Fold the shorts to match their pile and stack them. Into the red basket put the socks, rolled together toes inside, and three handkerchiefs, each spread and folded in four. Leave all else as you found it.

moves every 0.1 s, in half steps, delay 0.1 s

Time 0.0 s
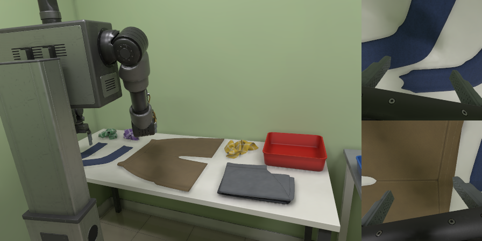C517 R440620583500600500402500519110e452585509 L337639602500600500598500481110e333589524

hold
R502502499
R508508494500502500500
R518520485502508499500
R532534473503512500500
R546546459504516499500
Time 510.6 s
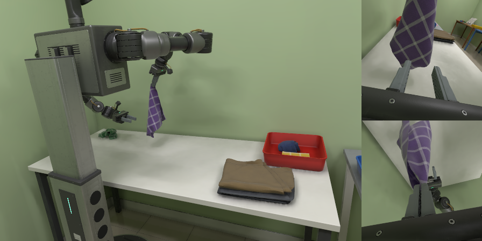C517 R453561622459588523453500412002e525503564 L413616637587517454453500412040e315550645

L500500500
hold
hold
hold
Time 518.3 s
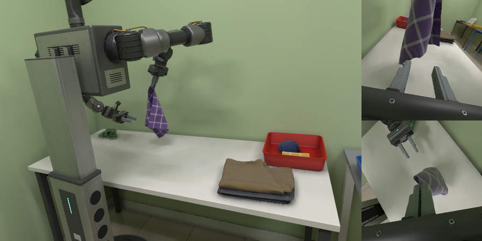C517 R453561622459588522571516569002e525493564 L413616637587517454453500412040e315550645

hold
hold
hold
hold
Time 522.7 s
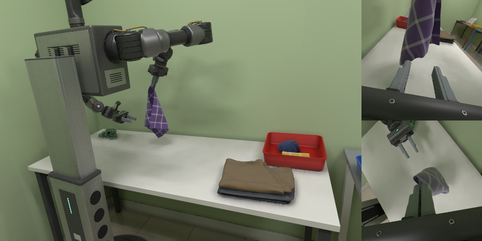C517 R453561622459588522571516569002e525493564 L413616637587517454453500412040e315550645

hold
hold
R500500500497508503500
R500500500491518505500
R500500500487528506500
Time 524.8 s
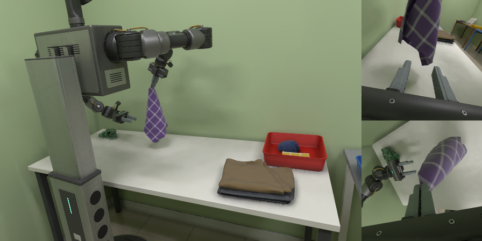C517 R453561621458588522576547455002e525498564 L413616637587517454453500412040e315550645

hold
hold
hold
hold
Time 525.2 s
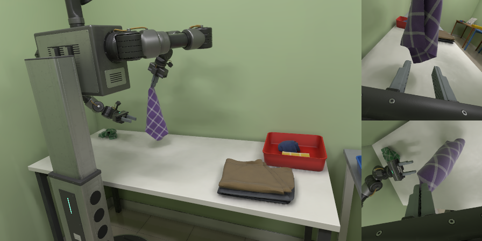C517 R453561621458588522576547455002e525498564 L413616637587517454453500412040e315550645

hold
hold
hold
hold
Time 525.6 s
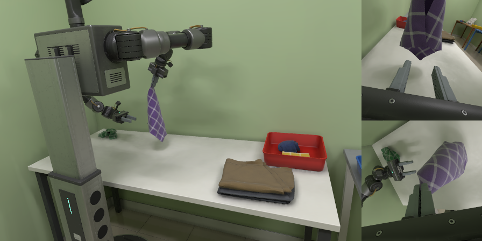C517 R453561621458588522576547456002e525498564 L413616637587517454453500412040e315550645

hold
hold
hold
hold
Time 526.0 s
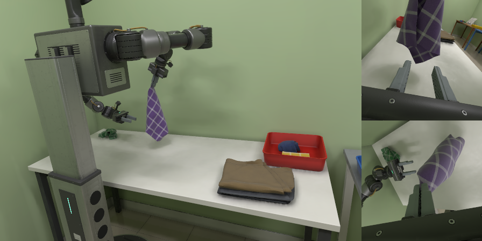C517 R453561621458588522576547456002e525498564 L413616637587517454453500412040e315550645

hold
hold
hold
hold
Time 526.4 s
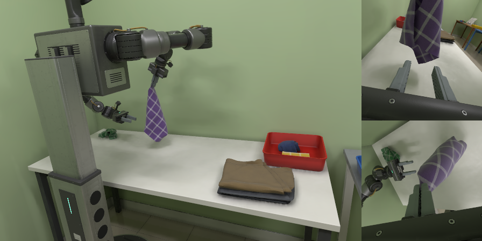C517 R453561621458588522576547456002e525498564 L413616637587517454453500412040e315550645

hold
hold
hold
hold
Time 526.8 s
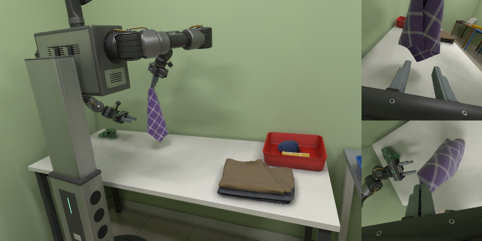C517 R453561621458588522576547456002e525498564 L413616637587517454453500412040e315550645

hold
hold
hold
hold
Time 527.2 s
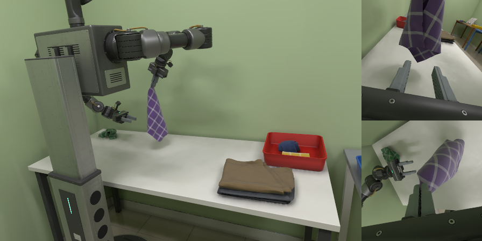C517 R453561621458588522576547456002e525498564 L413616637587517454453500412040e315550645

hold
hold
hold
hold
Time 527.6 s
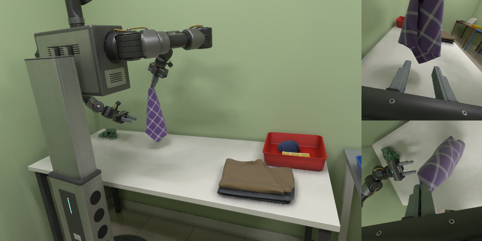C517 R453561621458588522576547456002e525498564 L413616637587517454453500412040e315550645

hold
hold
hold
hold
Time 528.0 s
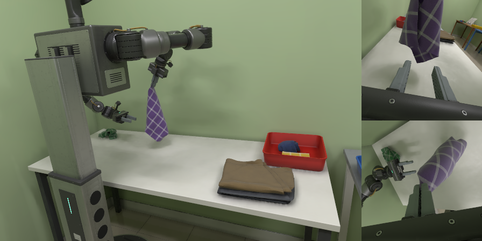C517 R453561621458588522576547456002e525498564 L413616637587517454453500412040e315550645

hold
hold
hold
hold
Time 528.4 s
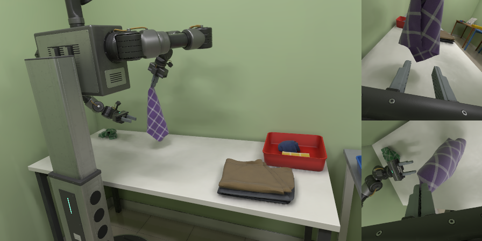C517 R453561621458588522576547456002e525498564 L413616637587517454453500412040e315550645

hold
hold
hold
hold
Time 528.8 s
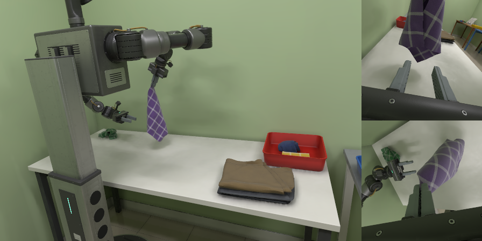C517 R453561621458588522576547456002e525498564 L413616637587517454453500412040e315550645

hold
hold
hold
hold
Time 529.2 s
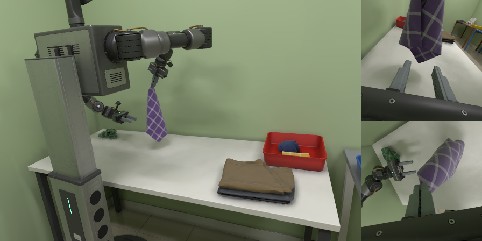C517 R453561621458588522576547456002e525498564 L413616637587517454453500412040e315550645

hold
hold
hold
hold
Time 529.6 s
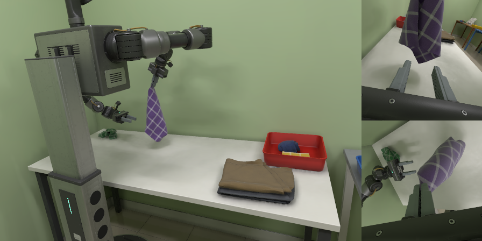C517 R453561621458588522576547456002e525498564 L413616637587517454453500412040e315550645

hold
hold
hold
hold
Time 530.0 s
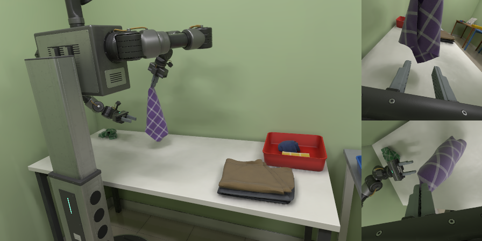C517 R453561621458588522576547456002e525498564 L413616637587517454453500412040e315550645

hold
hold
hold
hold
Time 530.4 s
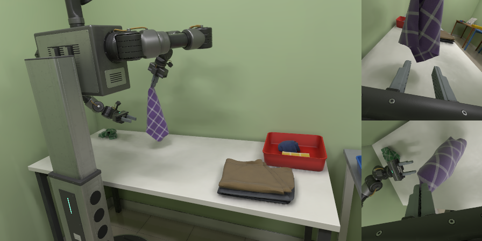C517 R453561621458588522576547456002e525498564 L413616637587517454453500412040e315550645

hold
hold
hold
hold
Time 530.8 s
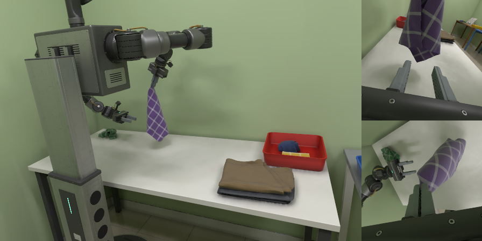C517 R453561621458588522576547456002e525498564 L413616637587517454453500412040e315550645

hold
hold
hold
hold
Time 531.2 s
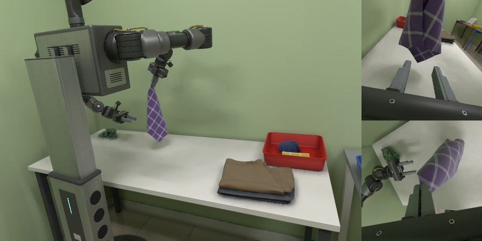C517 R453561621458588522576547456002e525498564 L413616637587517454453500412040e315550645

hold
hold
hold
hold
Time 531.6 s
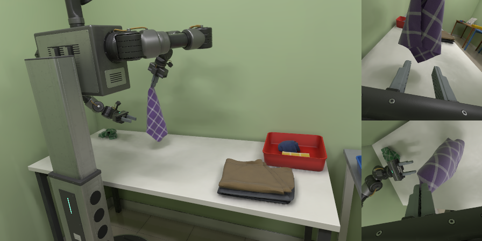C517 R453561621458588522576547456002e525498564 L413616637587517454453500412040e315550645

hold
hold
hold
hold
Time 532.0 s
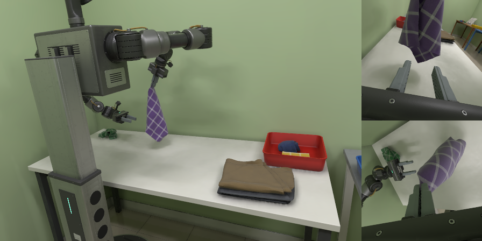C517 R453561621458588522576547456002e525498564 L413616637587517454453500412040e315550645

hold
hold
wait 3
R500500500498500494500
R500500500494500490500
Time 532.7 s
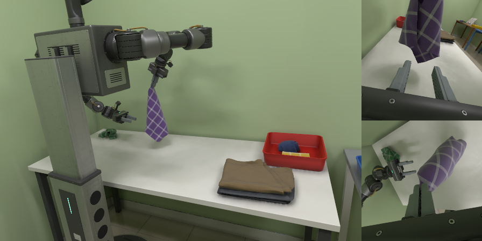C517 R453561621459588522576547455002e525498565 L413616637587517454453500412040e315550645

R500498500491500484500
R498500501489502481500e461460538
R500500500487500475500e451442544
R499500498485500473500e444434545
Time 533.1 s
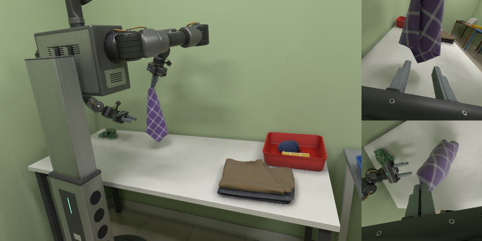C517 R453561622469594516581535453002e518490571 L413616637587517454453500412040e314550645

R499498498487500475500e443434540
R500498500488500476500e443438535
R500498500490500479500e448446528
R502500499491500484500
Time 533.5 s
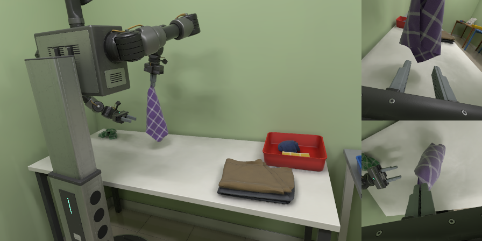C517 R453561622485599508585517451002e507478578 L413616637587517454453500412040e314550645

hold
hold
R502500499
hold
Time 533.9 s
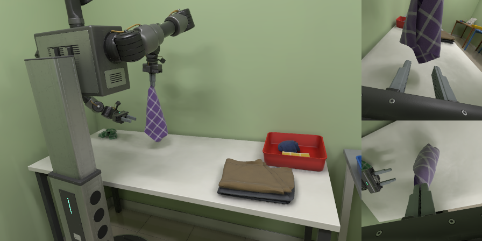C517 R453561622491599505586511450002e504476580 L413616637587517454453500412040e314550645

hold
hold
hold
hold
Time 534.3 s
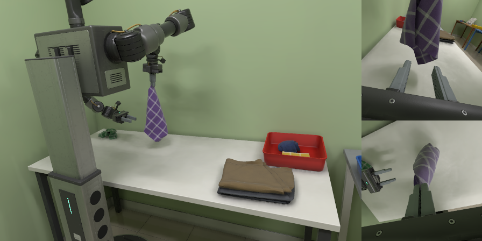C517 R453561622490599505586511450002e504476580 L413616637587517454453500412040e314550645

hold
hold
hold
hold
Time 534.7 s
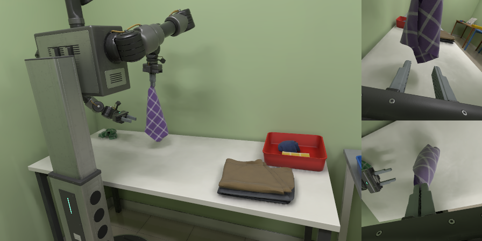C517 R453561622490599505586511450002e504476580 L413616637587517454453500412040e314550645

hold
hold
hold
hold
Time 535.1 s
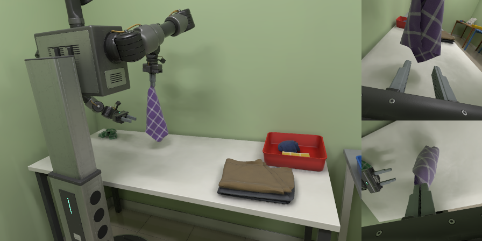C517 R453561622490599505586511450002e504476580 L413616637587517454453500412040e314550645

hold
hold
hold
hold
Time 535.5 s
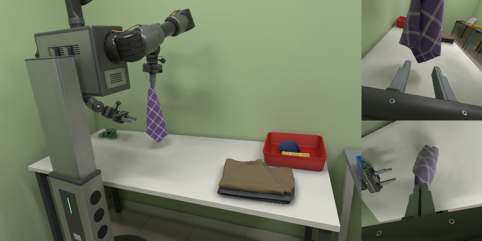C517 R453561622490599505586511450002e504476580 L413616637587517454453500412040e314550645

hold
hold
hold
hold
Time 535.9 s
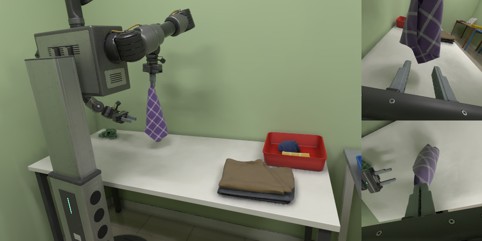C517 R453561622490599505586511450002e504476580 L413616637587517454453500412040e314550645

hold
hold
hold
hold
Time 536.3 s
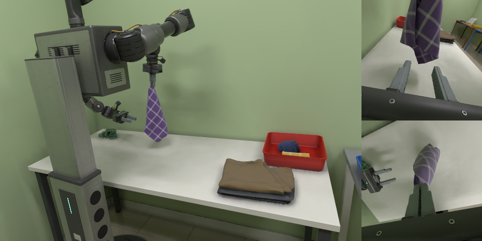C517 R453561622490599505586511450002e504476580 L413616637587517454453500412040e314550645

hold
hold
hold
hold
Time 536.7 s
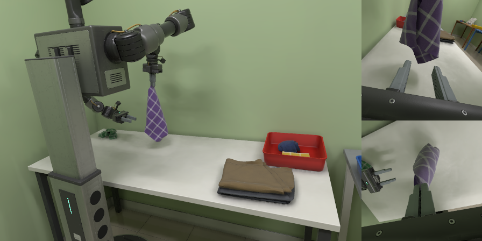C517 R453561622490599505586511450002e504476580 L413616637587517454453500412040e314550645

hold
hold
hold
hold
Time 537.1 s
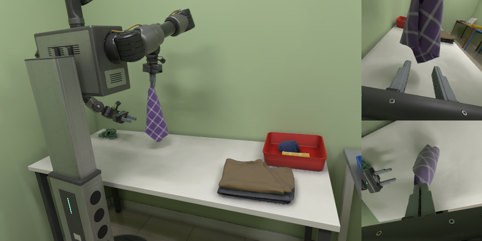C517 R453561622490599505586511450002e504476580 L413616637587517454453500412040e314550645

hold
hold
hold
hold
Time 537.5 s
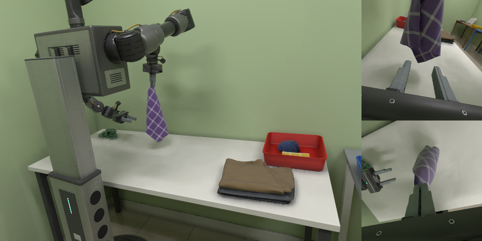C517 R453561622490599505586511450002e504476580 L413616637587517454453500412040e314550645

hold
R499500498496500501500
R497500497491500505500
R498500494484500509500e495500504
R498500491476500512500e491494505
R497500490473500515500e485490507
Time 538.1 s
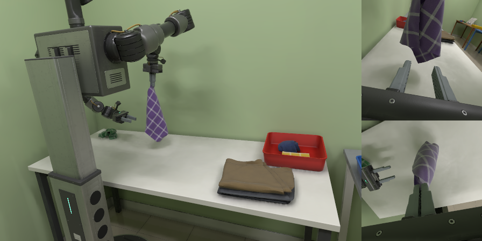C517 R452561621487599499586510450002e504477580 L413616637587517454453500412040e314550645

R494500490472500516500e481496511
R494500490470500514500
R495500491469500516500
R495500491472500516500e474508519
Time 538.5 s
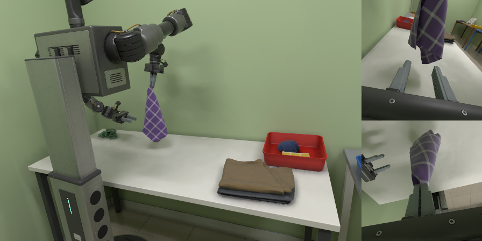C517 R451561619477595478585509448002e499477584 L413616637587517454453500412040e314550645

R497500490473500515500e470498517
R498498491479500510500
R498498494485500507500
hold
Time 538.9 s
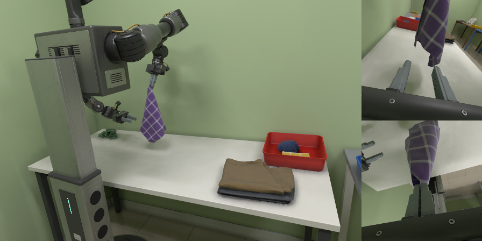C517 R451561617468587463584507446002e494477586 L413616637587517454453500412040e314550645

hold
hold
hold
hold
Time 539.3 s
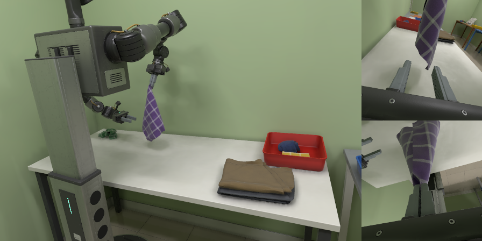C517 R451561617467586461584508446002e494477587 L413616637587517454453500412040e314550645

hold
hold
hold
hold
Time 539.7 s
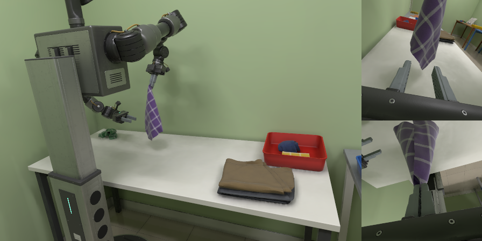C517 R450561617467586461584508446002e494477587 L413616637587517454453500412040e314550645

hold
hold
hold
hold
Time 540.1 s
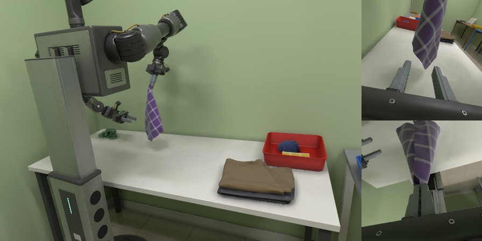C517 R451561617467586461584508446002e494477587 L413616637587517454453500412040e314550645

hold
hold
hold
hold
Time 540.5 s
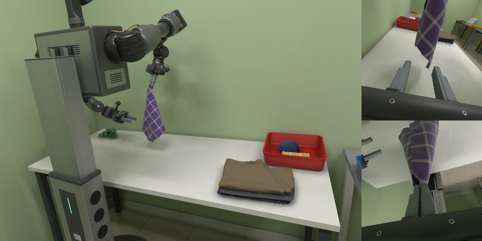C517 R451561617467586461584508446002e494477587 L413616637587517454453500412040e314550645

hold
hold
hold
hold
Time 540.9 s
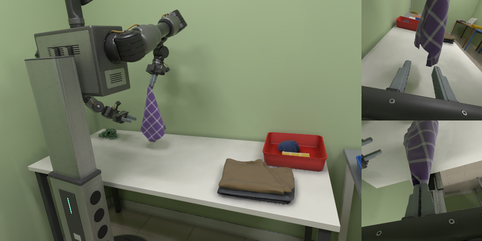C517 R451561617467586461584508446002e494477587 L413616637587517454453500412040e314550645

hold
hold
hold
hold
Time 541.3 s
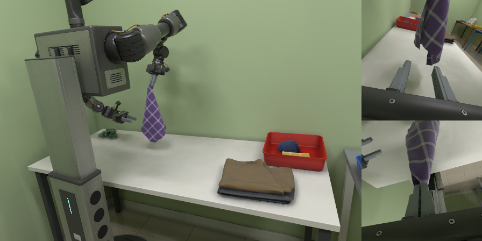C517 R451561617467586461584508446002e494477587 L413616637587517454453500412040e314550645

hold
hold
hold
hold
